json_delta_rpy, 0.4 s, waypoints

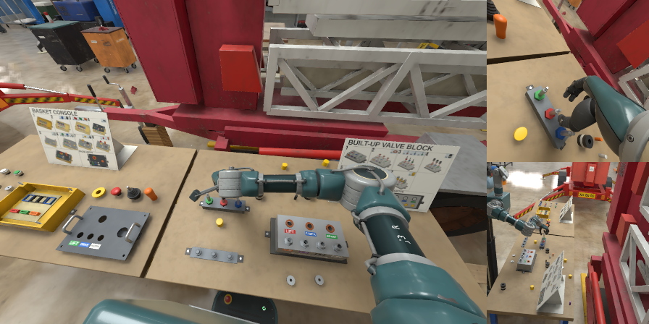R 444 166 131, 1 1 -100, 82 57 1, 39, tips 15 20 124, 24 74 125, 6 73 125, -10 40 66, -21 39 60. Base. Camera 131 13 698, 64 13 -76, 19 -98 0

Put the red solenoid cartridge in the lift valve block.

{"arm": {"position": {"x": -0.3, "y": -2.7, "z": -80.4}, "thumb": {"thumb_x": 0.1, "thumb_y": 0.9, "thumb_z": 0.0}, "index": {"index_x": 0.0, "index_y": -1.5, "index_z": 0.0}, "middle": {"middle_x": 0.5, "middle_y": -1.4, "middle_z": 0.0}, "ring": {"ring_x": 0.0, "ring_y": -0.2, "ring_z": 0.5}, "little": {"little_x": 0.3, "little_y": 0.0, "little_z": 0.3}}, "base": {"forward": 0.0, "left": -0.1, "turn_left": 0.0}}
